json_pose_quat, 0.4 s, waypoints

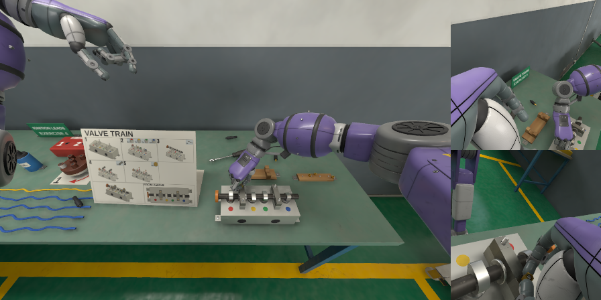R 430 -56 107, -3 3 -100, -58 81 4, 0, tips 17 36 106, 20 55 107, 6 44 63, -10 42 56. L 462 224 488, -40 -49 -77, -77 64 0, 25, tips 15 -19 125, 15 -75 125, 6 -43 74, -10 -40 66. Base. Head 0 42. Camera 117 0 575, 74 0 -67, 0 -100 0
{"right": {"position": [0.430, -0.056, 0.107], "rotation": [0.010, 0.307, -0.952, -0.016], "gripper": 0.000, "thumb": [0.017, 0.036, 0.106], "index": [0.020, 0.055, 0.107], "middle": [0.006, 0.044, 0.063], "ring": [-0.010, 0.042, 0.056]}, "left": {"position": [0.462, 0.224, 0.488], "rotation": [0.304, 0.400, -0.853, 0.143], "gripper": 0.025, "thumb": [0.015, -0.019, 0.125], "index": [0.015, -0.075, 0.125], "middle": [0.006, -0.043, 0.074], "ring": [-0.010, -0.040, 0.066]}, "base": [0.000, 0.000, 0.000], "head": [-0.001, 0.739]}

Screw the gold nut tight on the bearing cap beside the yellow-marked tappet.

{"right": {"position": [0.432, -0.058, 0.108], "rotation": [0.000, -0.049, -0.999, -0.020], "thumb": [0.019, 0.043, 0.102], "index": [0.020, 0.047, 0.103], "ring": [-0.010, 0.042, 0.057]}, "left": {"position": [0.461, 0.224, 0.488], "middle": [0.006, -0.043, 0.075]}, "head": [-0.002, 0.738]}
